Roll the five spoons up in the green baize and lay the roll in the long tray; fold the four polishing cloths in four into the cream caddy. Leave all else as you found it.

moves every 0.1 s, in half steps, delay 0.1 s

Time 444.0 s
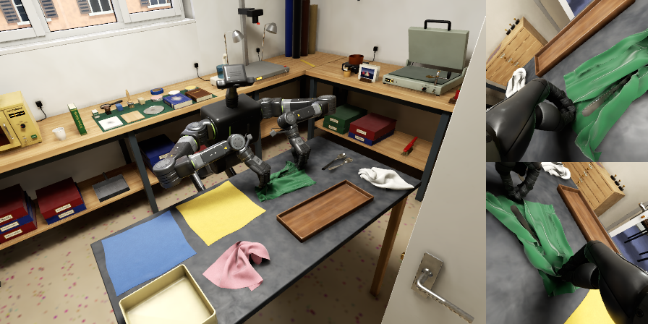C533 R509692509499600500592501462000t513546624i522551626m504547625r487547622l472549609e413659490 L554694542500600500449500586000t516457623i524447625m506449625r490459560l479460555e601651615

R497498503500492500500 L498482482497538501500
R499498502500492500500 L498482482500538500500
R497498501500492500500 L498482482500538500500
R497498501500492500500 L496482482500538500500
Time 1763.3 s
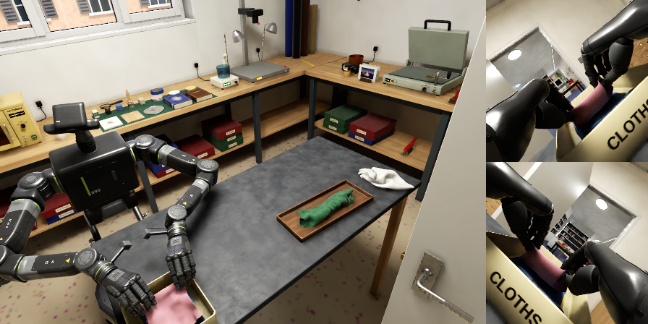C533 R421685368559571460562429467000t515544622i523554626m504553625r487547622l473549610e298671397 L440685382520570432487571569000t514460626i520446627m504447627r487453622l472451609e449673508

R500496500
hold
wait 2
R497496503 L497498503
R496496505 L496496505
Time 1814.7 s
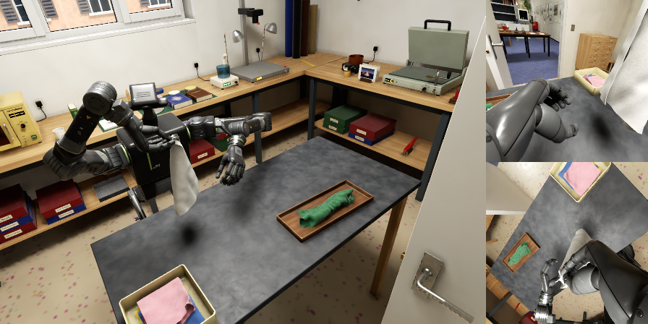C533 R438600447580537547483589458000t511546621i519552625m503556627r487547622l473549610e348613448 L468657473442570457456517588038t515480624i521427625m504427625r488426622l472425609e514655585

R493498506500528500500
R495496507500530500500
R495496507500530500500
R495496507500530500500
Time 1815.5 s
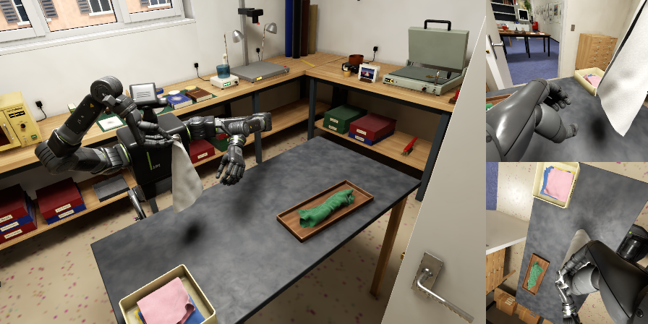C533 R437599448592537510467589468000t511546621i519552625m503556627r487547622l473549610e342607452 L468657473442570457456517588038t515480624i521427625m504427625r488426622l472425609e514655585

R498498510500526500500e460432560
R497498507500524500500e456418582
R496496505500522500500e464422589
R494496504500522500500e479432588
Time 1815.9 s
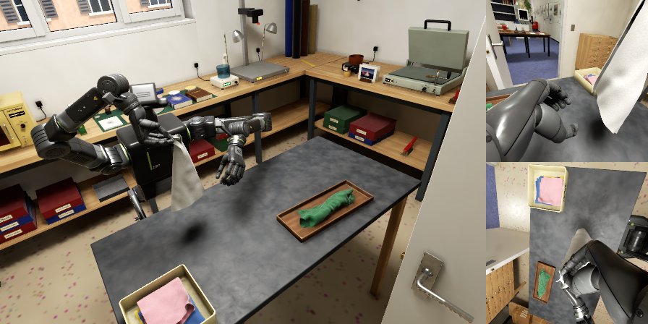C533 R438600448593537495463589474000t511546621i519552625m503556627r487547622l473549610e336597461 L468657473442570458456517588038t515480624i521427625m504427625r488426622l472425609e514655585

R496496500500518500500e491448574
R496498499500512500500
R497498497
hold
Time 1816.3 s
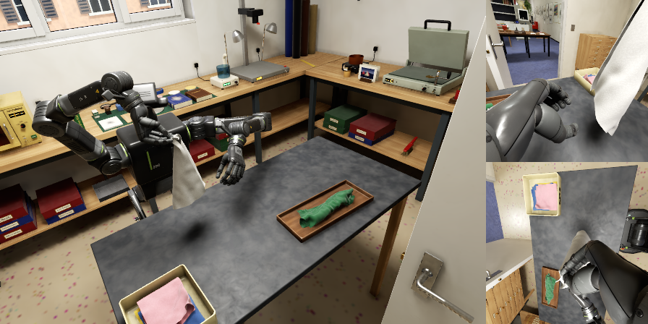C533 R437599448592537484460589478000t511546621i519552625m503556627r487547622l473549610e333586475 L469657473442570457456517588038t515480624i521427625m504427625r488426622l472425609e514655585

hold
hold
hold
hold
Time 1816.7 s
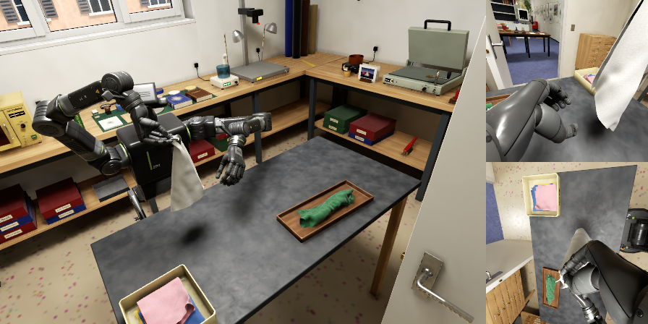C533 R437599448591537484460589479000t511546621i519552625m503556627r487547622l473549610e333586475 L468657473442570458456517588038t515480624i521427625m504427625r488426622l472425609e514655585

hold
R497498501
hold
hold
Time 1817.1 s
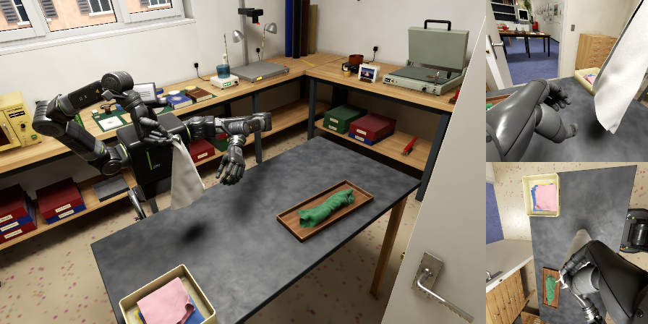C533 R437599448591537484460589478000t511546621i519552625m503556627r487547622l473549610e333586475 L469657473442570457456517588038t515480624i521427625m504427625r488426622l472425609e514655585

hold
hold
hold
hold
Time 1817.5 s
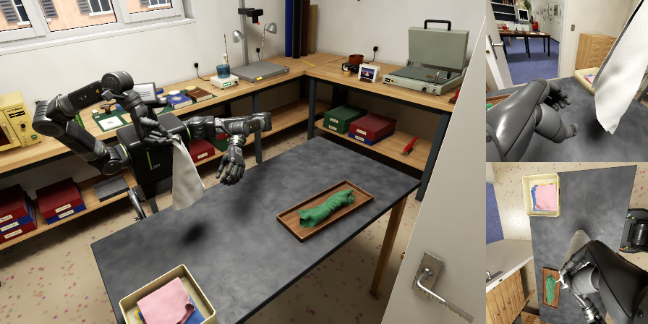C533 R437599448591537484460589478000t511546621i519552625m503556627r487547622l473549610e333586475 L469657473442570457456517588038t515480624i521427625m504427625r488426622l472425609e514655585

hold
hold
hold
hold
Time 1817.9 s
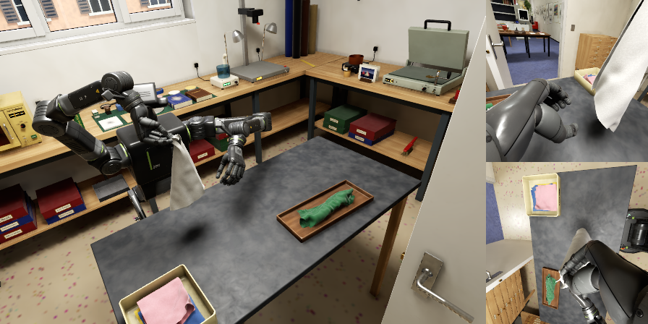C533 R437599448591537484460589478000t511546621i519552625m503556627r487547622l473549610e333586475 L469657473442570457456517588038t515480624i521427625m504427625r488426622l472425609e514655585

hold
hold
hold
hold
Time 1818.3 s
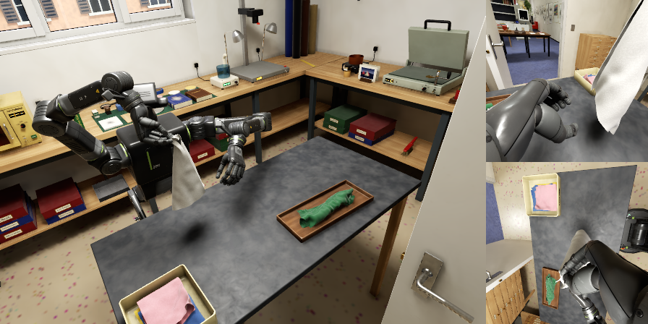C533 R437599448591537484460589478000t511546621i519552625m503556627r487547622l473549610e333586475 L469657473442570457456517588038t515480624i521427625m504427625r488426622l472425609e514655585

hold
hold
hold
hold
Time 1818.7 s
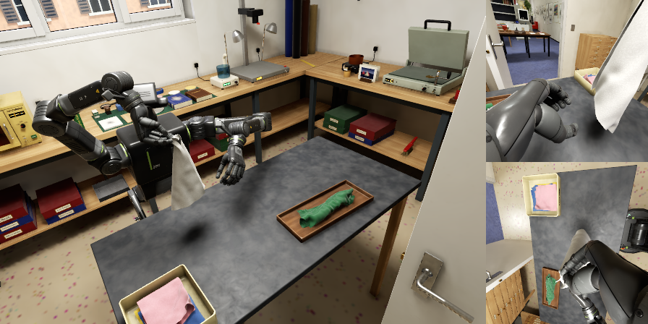C533 R437599448591537484460589478000t511546621i519552625m503556627r487547622l473549610e333586475 L469657473442570457456517588038t515480624i521427625m504427625r488426622l472425609e514655585

hold
hold
hold
hold
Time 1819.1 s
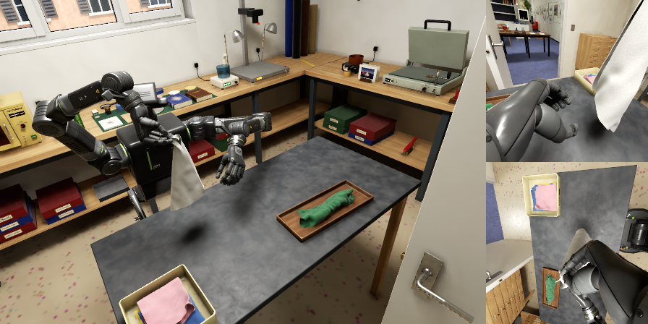C533 R437599448591537484460589478000t511546621i519552625m503556627r487547622l473549610e333586475 L469657473442570457456517588038t515480624i521427625m504427625r488426622l472425609e514655585

hold
hold
hold
hold
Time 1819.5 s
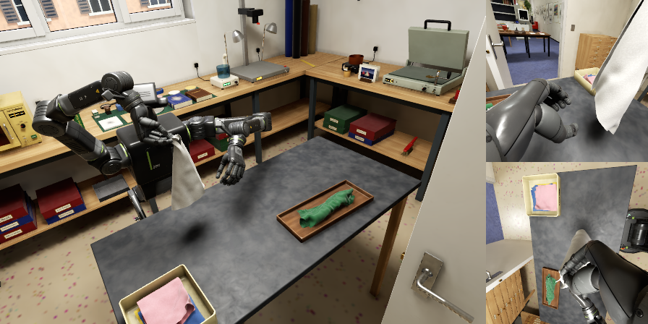C533 R437599448591537484460589478000t511546621i519552625m503556627r487547622l473549610e333586475 L469657473442570457456517588038t515480624i521427625m504427625r488426622l472425609e514655585

hold
hold
hold
hold
hold
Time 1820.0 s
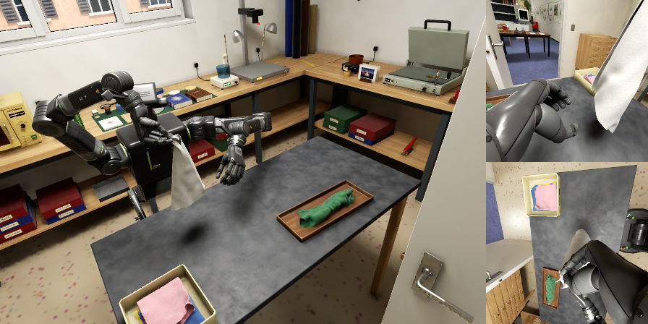C533 R437599448591537484460589478000t511546621i519552625m503556627r487547622l473549610e333586475 L469657473442570457456517588038t515480624i521427625m504427625r488426622l472425609e514655585

hold
hold
L496496499499498502500t500498500m500502500r500503500l501502500
L497496497498496506500t500495500i500504500m500505500r500506500l501506500
L495494492498492510500t500495500
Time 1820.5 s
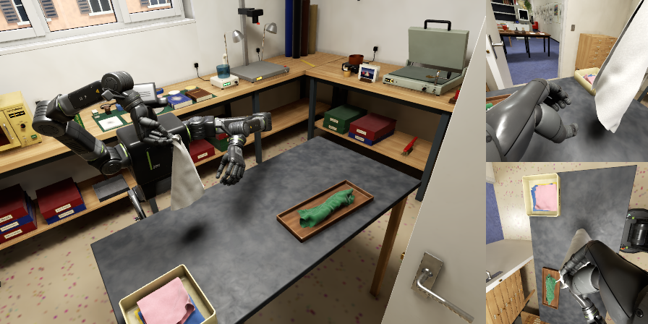C533 R437599448591537484460589478000t511546621i519552625m503556627r487547622l473549610e333586475 L468657473442569457455517588036t515479624i521427625m504428625r488428622l472425609e514655584

L494492487498488516500t500495500m500505500r500504500
L492488482497486520500i500504500l500502500
L493488480493484523500t501493499
L491488478491482524500t500499500i500501500
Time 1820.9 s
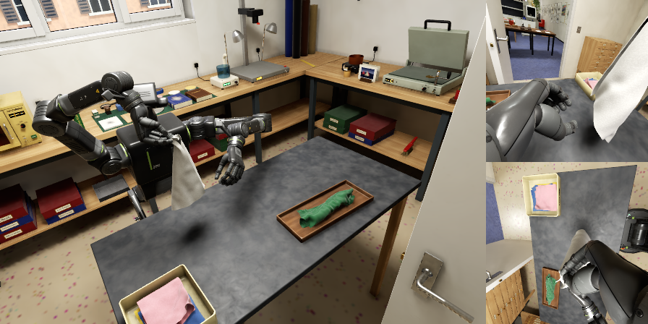C533 R437599448591537484460589478000t511546621i519552625m503556627r487547622l473549610e333586475 L468656470439563452448513584027t515474624i521432625m504433625r488433622l473430609e514656583

L490488477491480524500t501494499i500502500m500502500
L488490476492482522500t500502500i500500501m499500500
L486490475492482521500
L485492473493484519500t499503501m500499500
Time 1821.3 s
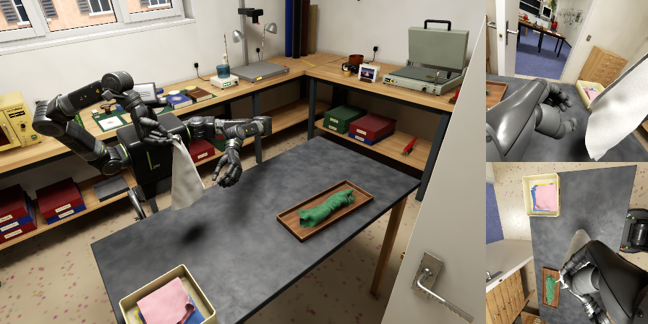C533 R437599448591537484460589478000t511546621i519552625m503556627r487547622l473549610e333586475 L466653465436550441436508576020t516470624i521434625m504435625r488433622l473431609e514658580

L483492470491484518500
L480494467489486517500i500500499
L480494467490486515500
L482496470492486514500e492520459
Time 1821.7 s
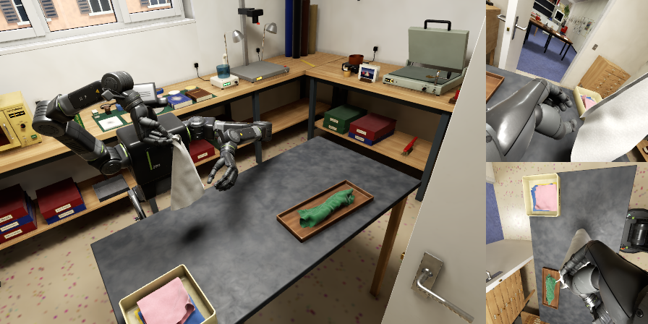C533 R437599448591537484460589478000t511546621i519552625m503556627r487547622l473549610e333586475 L463652458438536431427503568024t515473625i521434625m504434625r488433622l473431609e512664570

L484496475493488512500e493516463
L487496482495492509500
L491496490495494507500
L495496496
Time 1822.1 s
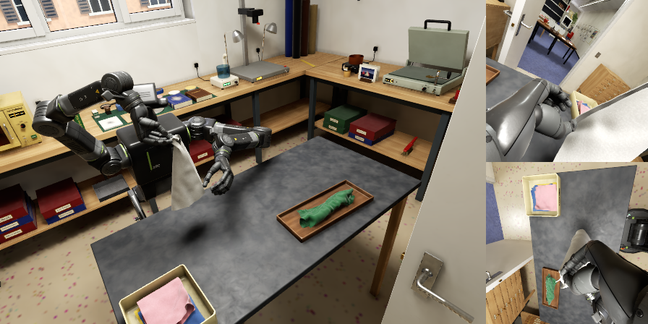C533 R437599448591537484460589479000t511546621i519552625m503556627r487547622l473549610e333587475 L460651453440529425422500563024t515473625i521434625m504434625r488433622l473431609e511666564

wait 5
L499498502
hold
hold
L496500499
L494500493
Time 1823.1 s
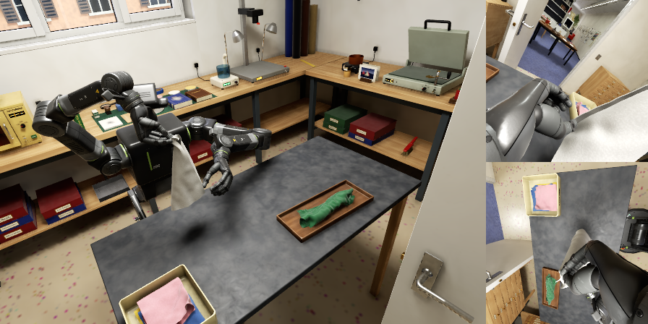C533 R437599448591537484460589478000t511546621i519552625m503556627r487547622l473549610e333587475 L460651453441527424421500562024t515473625i521434625m504434625r488433622l473431609e511667564

L492502488
L489502485
L486502482
L486500482
